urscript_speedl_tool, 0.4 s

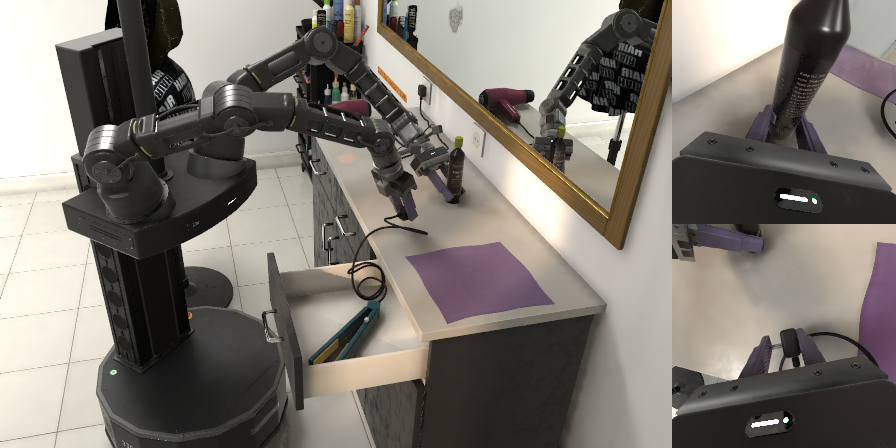R 184 841 1451, 32 91 25, 61 0 -79, 42. L 338 866 1591, 52 53 -67, -79 0 -61, 38. Camera 1692, 0 52 85, 100 0 0

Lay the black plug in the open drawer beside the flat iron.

speedl(in_tool([-0.003, -0.008, -0.024, 0.00, 0.00, 0.00]), a=5) # right
rq_move(181) # right
speedl(in_tool([0.000, 0.000, 0.000, 0.00, 0.00, 0.00]), a=5) # left
rq_move(255) # left
